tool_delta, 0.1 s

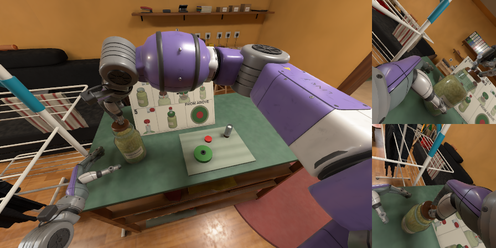R -226 281 306, 0 100 0, -84 -1 55, 4, tips 15 35 124, 15 62 125, 7 45 63, -10 42 56. L -281 402 234, 60 14 79, 80 0 -60, 96, tips 15 12 123, 21 -106 124, 4 -106 125, -13 -107 122. Base. Head -23 44. Camera 494, 0 70 71, 100 0 0

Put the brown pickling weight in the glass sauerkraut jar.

R500499515499500500496t501513496i502488496m500500500r500500500 L500500500 B500500500 E500499
